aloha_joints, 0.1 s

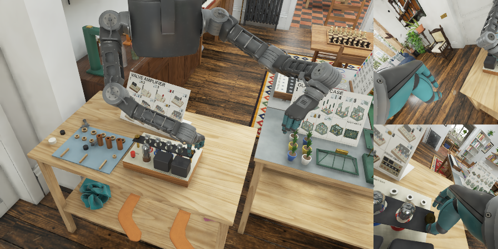R joints 44 6 -77 67 83 -72 -85, 376 93 954, 0 -1 -100, -71 70 0, 48, tips 17 12 124, 24 74 125, 6 74 125, -10 40 66. L joints 61 42 -30 61 84 -89 -54, 652 371 1289, 2 -5 -100, -49 87 -5, 4, tips 15 -33 124, 16 -61 125, 7 -43 74, -10 -40 66. Torso joints 596. Base. Camera 1348 -143 1936, -76 15 -63, 17 98 3
[1.073, 0.731, -0.520, 1.058, 1.466, -1.552, -0.948, 0.05, 0.015, -0.033, 0.124, 0.016, -0.061, 0.125, 0.007, -0.043, 0.074, -0.010, -0.040, 0.066, 0.770, 0.104, -1.338, 1.164, 1.445, -1.261, -1.487, 0.50, 0.017, 0.012, 0.124, 0.024, 0.074, 0.125, 0.006, 0.074, 0.125, -0.010, 0.040, 0.066, 0.596, 0.000, 0.000, 0.000]

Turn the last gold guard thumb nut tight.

[1.072, 0.732, -0.519, 1.060, 1.466, -1.552, -0.948, 0.05, 0.015, -0.033, 0.124, 0.015, -0.060, 0.125, 0.007, -0.043, 0.074, -0.010, -0.040, 0.066, 0.764, 0.125, -1.337, 1.191, 1.443, -1.261, -1.479, 0.32, 0.019, 0.018, 0.124, 0.024, 0.075, 0.125, 0.006, 0.075, 0.125, -0.010, 0.040, 0.066, 0.596, 0.000, 0.000, 0.000]
